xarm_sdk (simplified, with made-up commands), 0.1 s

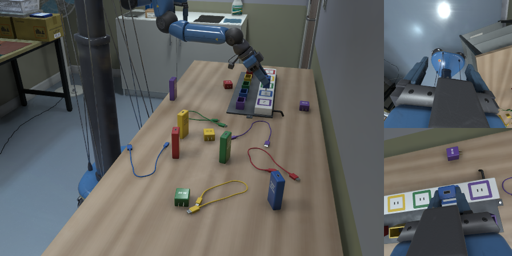R 253 -707 950, 32 -56 -77, -87 -50 1, 37. L 519 82 1058, 0 0 -100, 0 -100 0, 94. Base. Camera -974 -1452 1478, 64 61 -48, 69 -72 0
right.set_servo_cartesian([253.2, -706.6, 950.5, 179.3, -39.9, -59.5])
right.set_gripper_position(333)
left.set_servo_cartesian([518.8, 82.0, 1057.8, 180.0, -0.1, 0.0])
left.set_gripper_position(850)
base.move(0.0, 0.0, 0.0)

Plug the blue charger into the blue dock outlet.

right.set_servo_cartesian([253.4, -706.7, 948.1, 179.3, -39.8, -59.4])
right.set_gripper_position(243)
base.move(-0.1, 0.0, 0.0)
